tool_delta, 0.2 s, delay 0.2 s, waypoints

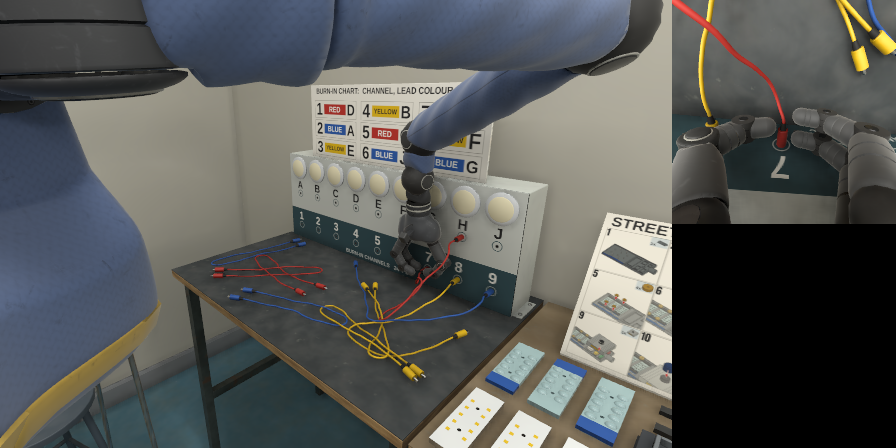R 218 464 934, 10 99 10, -73 1 69, 18, tips 0 -21 158, 15 19 160, -15 20 160. Base. Camera 511, 0 33 94, 100 1 0

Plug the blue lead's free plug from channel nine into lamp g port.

R550501452500499499513t500493500i500507500m500506500 B500500500
